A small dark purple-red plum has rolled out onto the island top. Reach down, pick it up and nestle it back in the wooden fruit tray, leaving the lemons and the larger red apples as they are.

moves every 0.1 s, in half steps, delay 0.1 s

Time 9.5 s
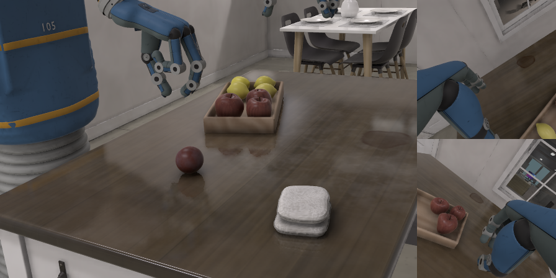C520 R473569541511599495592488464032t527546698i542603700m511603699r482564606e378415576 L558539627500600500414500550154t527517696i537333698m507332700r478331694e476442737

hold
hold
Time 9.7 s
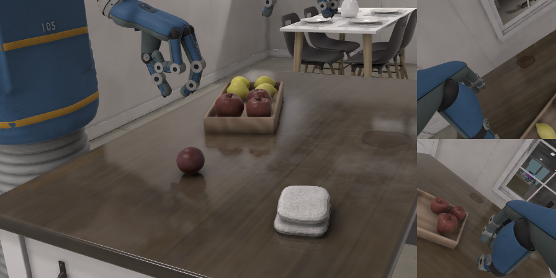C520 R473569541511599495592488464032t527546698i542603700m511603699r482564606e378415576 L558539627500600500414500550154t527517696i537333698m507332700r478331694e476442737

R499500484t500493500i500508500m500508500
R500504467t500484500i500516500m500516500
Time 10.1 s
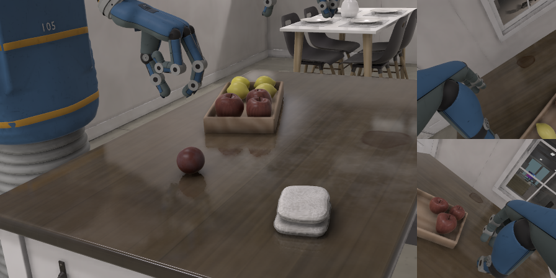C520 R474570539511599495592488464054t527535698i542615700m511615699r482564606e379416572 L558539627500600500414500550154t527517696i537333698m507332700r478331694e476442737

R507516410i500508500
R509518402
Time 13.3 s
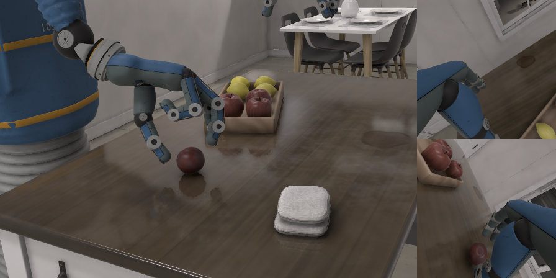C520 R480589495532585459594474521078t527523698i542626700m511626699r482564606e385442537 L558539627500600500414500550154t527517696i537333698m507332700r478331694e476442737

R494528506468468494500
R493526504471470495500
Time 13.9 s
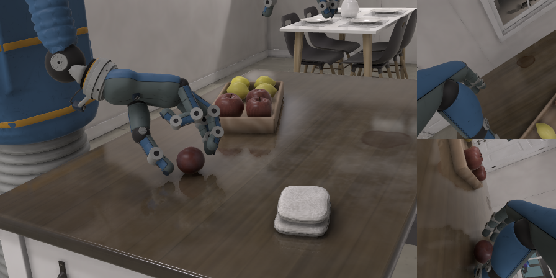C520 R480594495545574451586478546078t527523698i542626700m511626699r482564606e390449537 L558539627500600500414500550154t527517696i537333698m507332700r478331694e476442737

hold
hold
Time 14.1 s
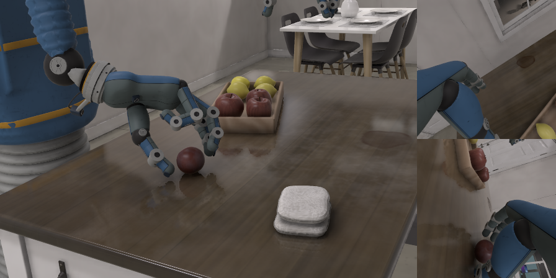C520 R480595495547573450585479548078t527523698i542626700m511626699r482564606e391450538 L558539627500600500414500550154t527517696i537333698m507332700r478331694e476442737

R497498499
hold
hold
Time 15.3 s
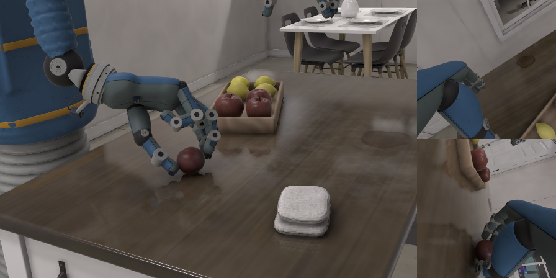C520 R480595495547573450585479548053t527535698i542614700m511614700r482564606e391450538 L558539627500600500414500550154t527517696i537333698m507332700r478331694e476442737

Rt500499500i499500500m500500499r500500499
R494498499t500506499i499502499m500502499r500500496
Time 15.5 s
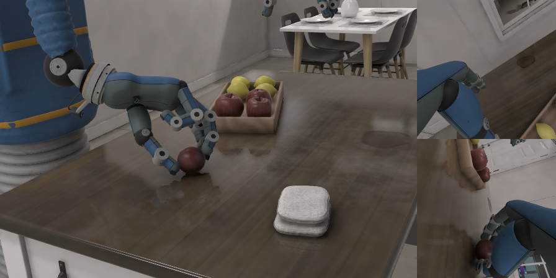C520 R480595495547573450585479548051t526531698i542608700m511608700r482564606e391450538 L558539627500600500414500550154t527517696i537333698m507332700r478331694e476442737

Rt501513498i499503499m500503499r500500495
Rt501510498i500498499r500500495
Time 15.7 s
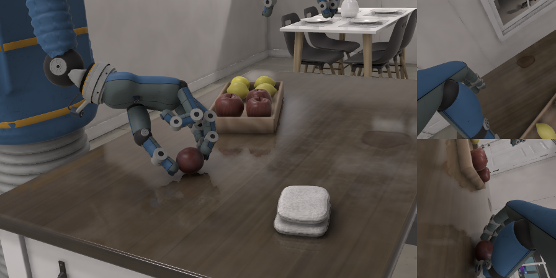C520 R480595495547573450585479548051t527535698i541612700m511612699r482564604e391450538 L558539627500600500414500550154t527517696i537333698m507332700r478331694e476442737

Rt501509499i500493499m500494499r500500495
Rt500507499i500492499r500501495
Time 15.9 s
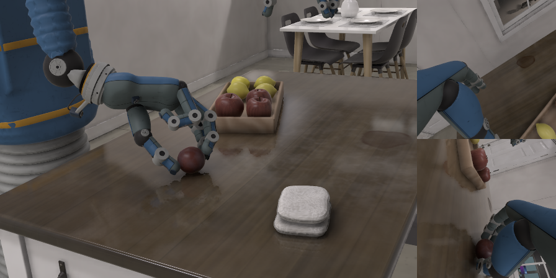C520 R480595495547573450585479548050t527538697i542613700m511613699r482564601e391450538 L558539627500600500414500550154t527517696i537333698m507332700r478331694e476442737

Rr500501495
Rt500509499m500495499r500501496
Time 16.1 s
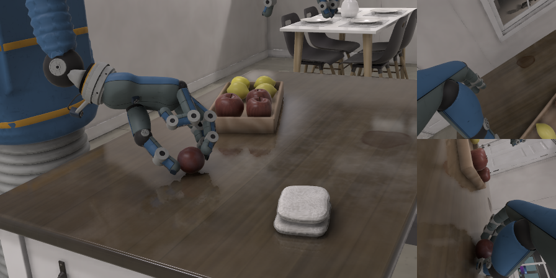C520 R480595495547573450585479548048t527537698i542611699m511611699r482565597e391450538 L558539627500600500414500550154t527517696i537333698m507332700r478331694e476442737

Ri499494499r500501496
Rt501510499r500501496
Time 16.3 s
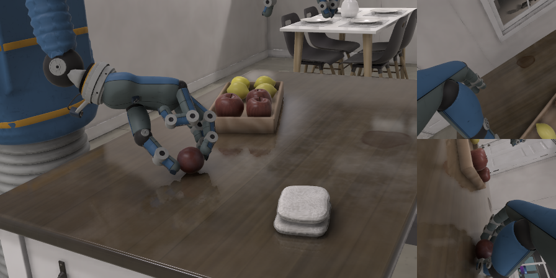C520 R480595495547573450585479548047t526537698i542610699m511610699r482566594e391450538 L558539627500600500414500550154t527517696i537333698m507332700r478331694e476442737

R497490499
R497478499t501510498r500502498
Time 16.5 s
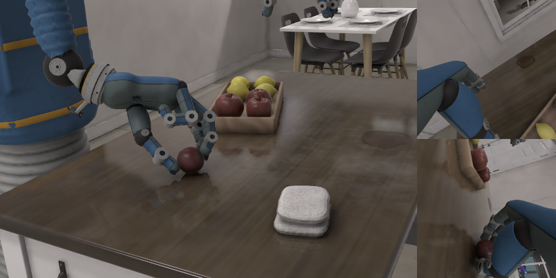C520 R479595495547573450585479548047t526537698i542610700m511610699r481567592e391450538 L558539627500600500414500550154t527517696i537333698m507332700r478331694e476442737

R497456499
R498434501
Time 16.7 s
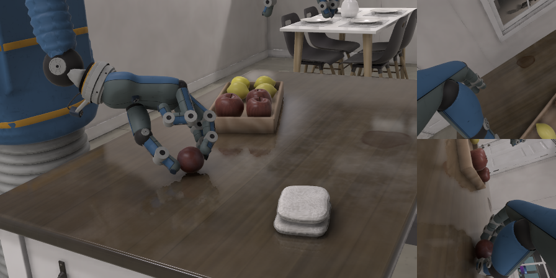C520 R480594495547573450585479548047t526537698i542610700m511610699r481568591e390448538 L558539627500600500414500550154t527517696i537333698m507332700r478331694e476442737

R501410509503502501500
R507392522506504501500
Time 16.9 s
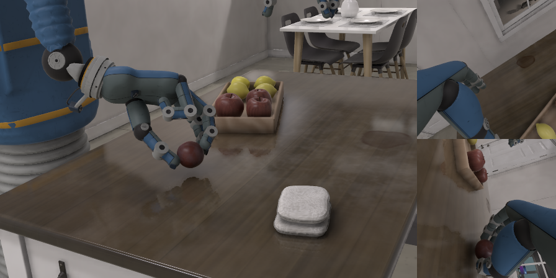C520 R480589495547572450585479548047t526537698i542610700m511610699r481568591e388444540 L558539627500600500414500550154t527517696i537333698m507332700r478331694e476442737

R517388546512510504500
R529396576519516507500
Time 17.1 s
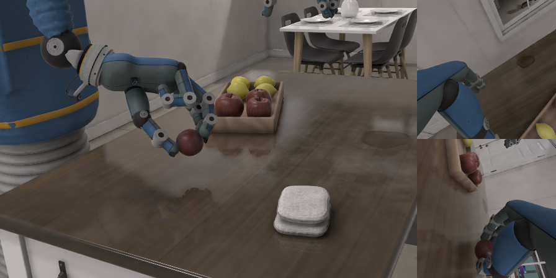C520 R480581496546573450585478547047t526537698i542610700m511610699r481568591e385437543 L558539627500600500414500550154t527517696i537333698m507332700r478331694e476442737

R543418605523522509500
R553446625526526512500
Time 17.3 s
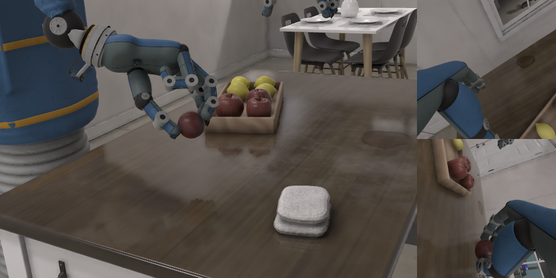C520 R483573502543577452588477542047t526537698i542610700m511610699r481568591e383430550 L558539627500600500414500550154t527517696i537333698m507332700r478331694e476442737

R556468637528528511500
R558484641530528510500
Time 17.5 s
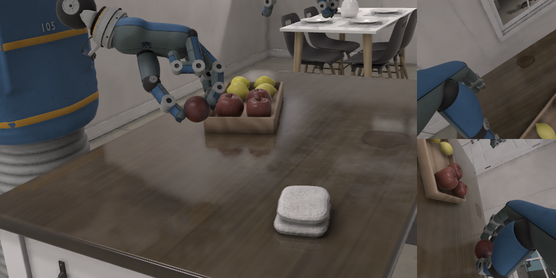C520 R487570512536581455591478534047t526537698i542610700m511610699r481568591e385427559 L558539627500600500414500550154t527517696i537333698m507332700r478331694e476442737

R558488643529526508500
R555492643529526508500
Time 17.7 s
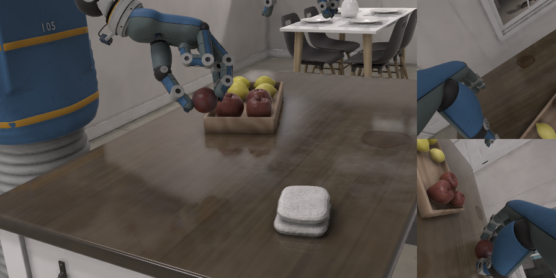C520 R491569523530586459595479525047t526537698i542610700m511610699r481568591e387425568 L558539627500600500414500550154t527517696i537333698m507332700r478331694e476442737

R558492643529524508500
R558494643529526508500
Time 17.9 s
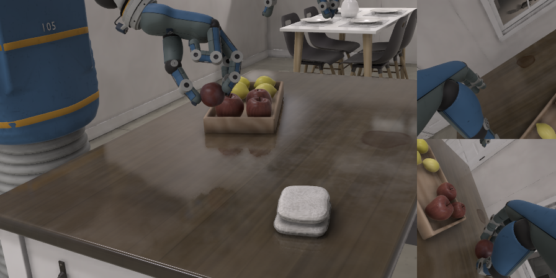C520 R495569533525590463597480516047t526537698i542610700m511610699r481568591e389425577 L558539627500600500414500550154t527517696i537333698m507332700r478331694e476442737

R556494642529524508500
R556494642529526508500
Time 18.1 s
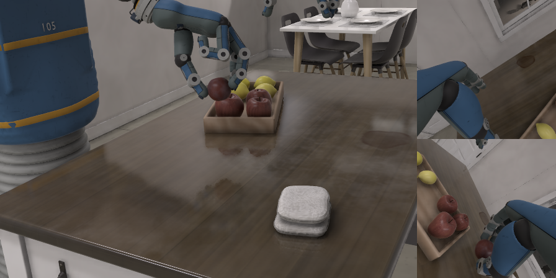C520 R500569545520593469598481507047t526537698i542610700m511610699r481568591e391426585 L558539627500600500414500550154t527517696i537333698m507332700r478331694e476442737

R549492623525522506500
R534494592519516504500
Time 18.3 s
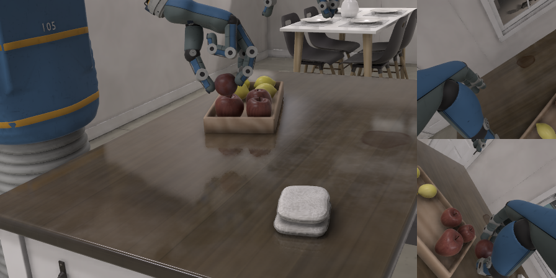C520 R504569555515596475599484499047t526537698i542610700m511610699r481568591e393427593 L558539627500600500414500550154t527517696i537333698m507332700r478331694e476442737

R520496558
R511496536507504500500
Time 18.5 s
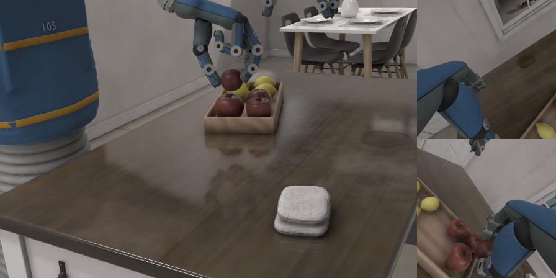C520 R507569563512597479599486493047t526537698i542610700m511610699r481568591e394428597 L558539627500600500414500550154t527517696i537333698m507332700r478331694e476442737

R509496525506504498500t502510499i499494499r500501499
R509496525507504500500e515516498
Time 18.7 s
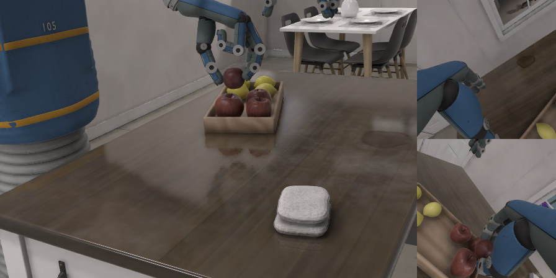C520 R508569566512597480599487492047t526537698i542610700m511610699r481568591e394428599 L558539627500600500414500550154t527517696i537333698m507332700r478331694e476442736

R509496525e515516493
R509496525506504501500e514516491
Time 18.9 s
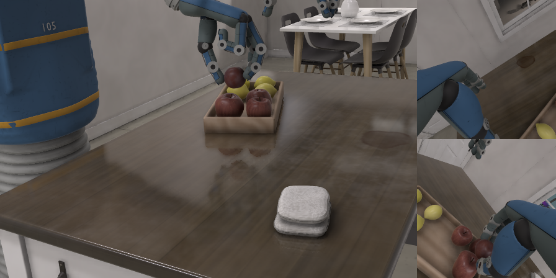C520 R509569568511598482599487490047t527537698i542610700m511610699r481569590e394428599 L558539627500600500414500550154t527517696i537333698m507332700r478331694e476442736

R508494523504504500500e514516491
R506496525506504501500e514516491
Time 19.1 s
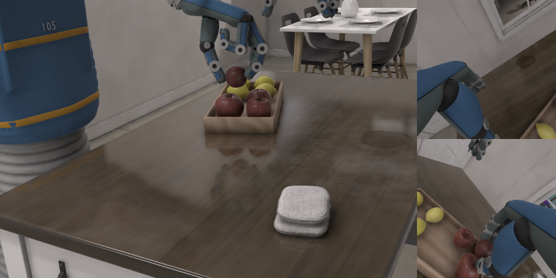C520 R510569570511598483599487489047t527537698i542610700m511610699r481569590e394429599 L558539627500600500414500550154t527517696i537333698m507332700r478331694e476442737

R506496525506504501500e515516493
R506496525506504501500e515518493
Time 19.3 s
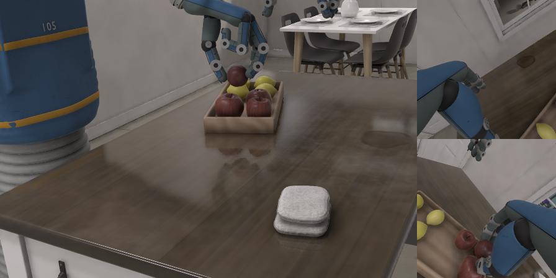C520 R511569572510598484599488488047t527537698i542610700m511610699r481569590e394429598 L558539627500600500414500550154t527517696i537333698m507332700r478331694e476442737

R508496523506504501500e517520497
R506496525506504501500e515518498
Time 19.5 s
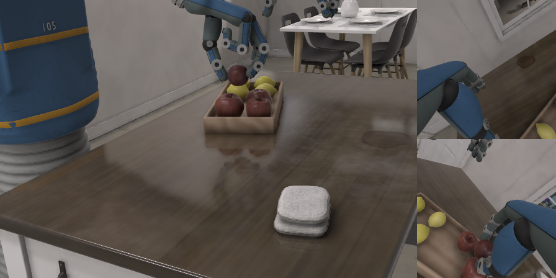C520 R511569574509598485598489486047t527537698i542610700m511610699r481569590e395429598 L558539627500600500414500550154t527517696i537333698m507332700r478331694e476442737

R503498524506504501500e515520502
R502498522506504501500e516518499
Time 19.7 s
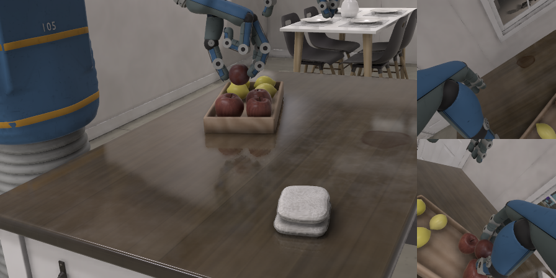C520 R512569576508599486598490485047t527537698i542610700m511610699r481569590e395429597 L558539627500600500414500550154t527517696i537333698m507332700r478331694e476442737

R504498521506504501500e515520498
R505498523506504501500e516520495
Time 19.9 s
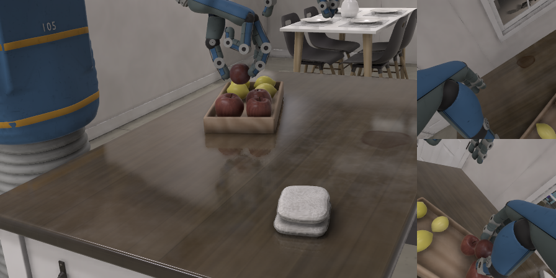C520 R513569578508599488598490484047t527537698i542610700m511610699r481569590e395429596 L558539627500600500414500550154t527517696i537333698m507332700r478331694e476442737

R504500521504504500500e516520485
R502500525504504500500e515518457
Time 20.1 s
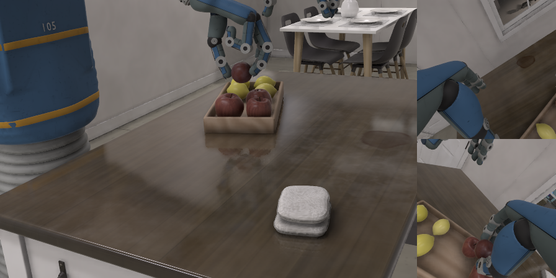C520 R514569579507599489598491482047t527537698i542610700m511610699r481569590e396430598 L558539627500600500414500550154t527517696i537333698m507332700r478331694e476442737

R503496524504504500500e515516441
R502498522506504501500e516520435
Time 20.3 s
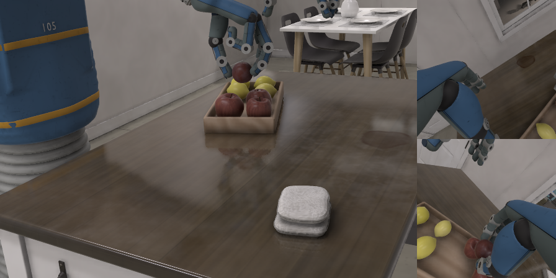C520 R515569582507599490598491481047t527537698i542610700m511610699r481569590e396430596 L558539627500600500414500550154t527517696i537333698m507332700r478331694e476442737

R502498522506504501500e517522433
R509500537508506502500e521532421
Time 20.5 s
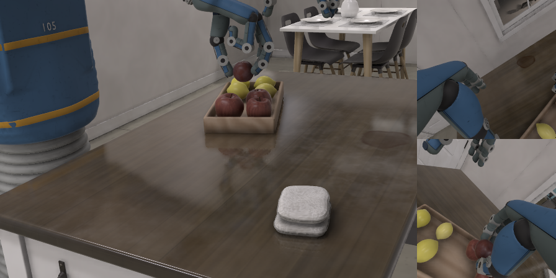C520 R515569583506599491598492480047t527537698i542610700m511610699r481569590e396431593 L558539627500600500414500550154t527517696i537333698m507332700r478331694e476442737

R520502558514510503500e531550403
R526508576517512504500e538564403
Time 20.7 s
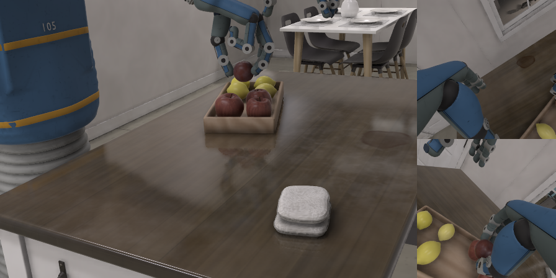C520 R516569586506600492597493478047t527537698i542610700m511610699r481569590e397432588 L558539627500600500414500550154t527517696i537333698m507332700r478331694e476442736

R526514576514510503500e541572419
R521518560e540568444
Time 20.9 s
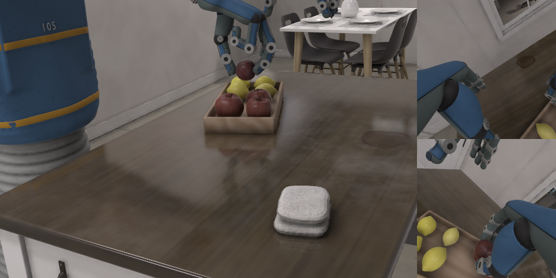C520 R519570592504600496596495474047t527537698i542610700m511610699r481569590e399436581 L558539627500600500414500550154t527517696i537333698m507332700r478331694e475442737

R512518542e534560460
R505514523e527546471
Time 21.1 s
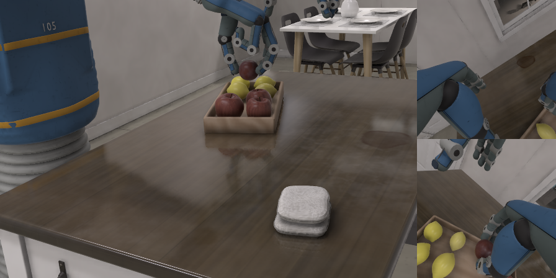C520 R521572597503600498596497472047t527537698i542610700m511610699r481569590e401440579 L558539627500600500414500550154t527517696i537333698m507332700r478331694e475442737

hold
R498502504
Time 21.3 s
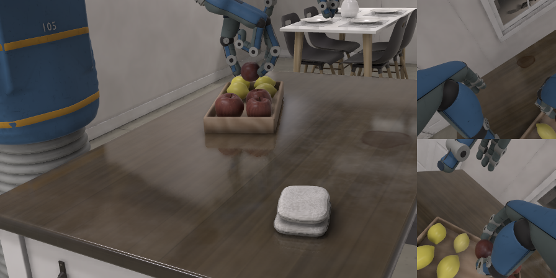C520 R521573599503600498596497472047t527537698i542610700m511610699r481569590e402441578 L558539627500600500414500550154t527517696i537333698m507332700r478331694e475442737

hold
hold
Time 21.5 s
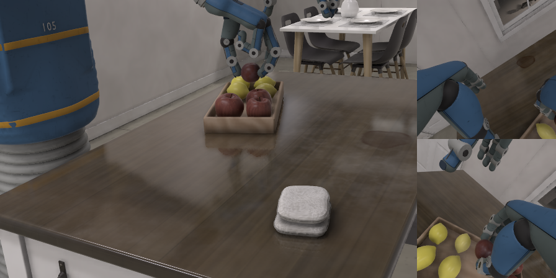C520 R522573599503600499596496472047t527537698i542610700m511610699r481569590e402441577 L558539627500600500414500550154t527517696i537333698m507332700r478331694e475442737

hold
hold
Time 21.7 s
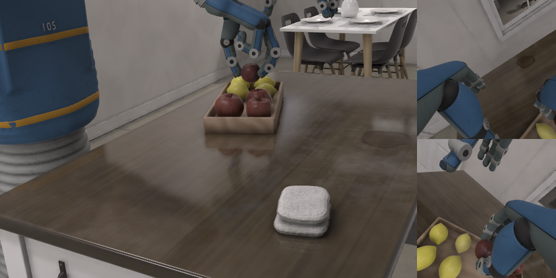C520 R522574599504600499596496473047t527537698i542610700m511610699r481569590e402441577 L558539627500600500414500550154t527517696i537333698m507332700r478331694e475442737

R494510499e517534478
R493524497500502500500e523548464
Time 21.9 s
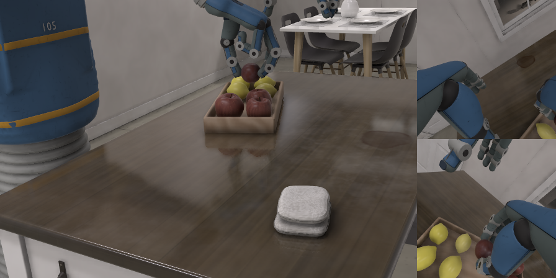C520 R522574599504600499596496473047t527537698i542610700m511610699r481569590e402442577 L558539627500600500414500550154t527517696i537333698m507332700r478331694e476442737

R493544497e528564454
R495554496e531572455
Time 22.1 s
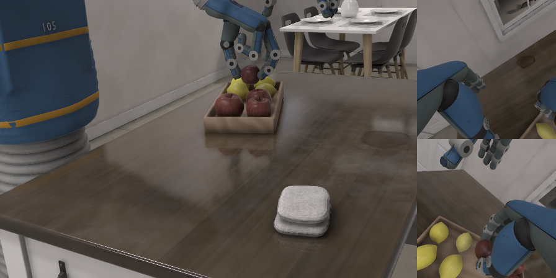C520 R521577599503600499596497472047t527537698i542610700m511610699r481569590e404444574 L558539627500600500414500550154t527517696i537333698m507332700r478331694e475442737

R496558498e531570466
R496556500
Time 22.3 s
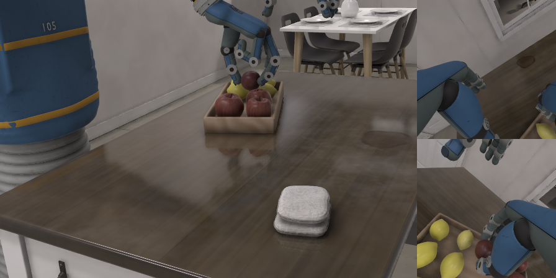C520 R521582598503600499596497472047t527537698i542610700m511610699r481569590e405449571 L558539627500600500414500550154t527517696i537333698m507332700r478331694e475442737

R496546500502500499500
R496538500
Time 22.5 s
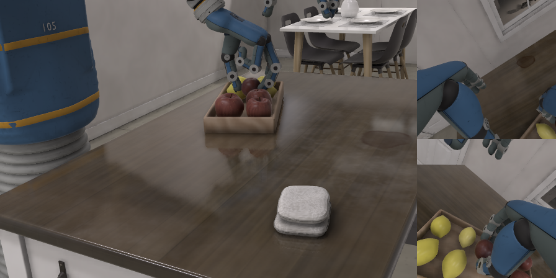C520 R521586598503600499596497472047t527537698i542610700m511610699r481569590e407452570 L558539627500600500414500550154t527517696i537333698m507332700r478331694e475442737

R496528500
R496520500
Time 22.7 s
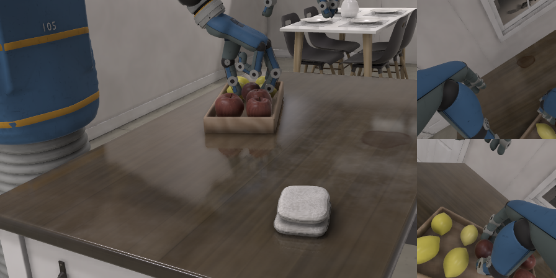C520 R521589599503600499596497472047t527537698i542610700m511610699r481569590e408453570 L558539627500600500414500550154t527517696i537333698m507332700r478331694e475442737

hold
hold
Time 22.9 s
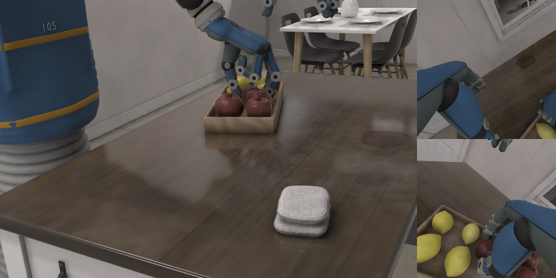C520 R521590599503600499596497472047t527537698i542610700m511610699r481569590e408454570 L558539627500600500414500550154t527517696i537333698m507332700r478331694e475442737

hold
R494498499
hold
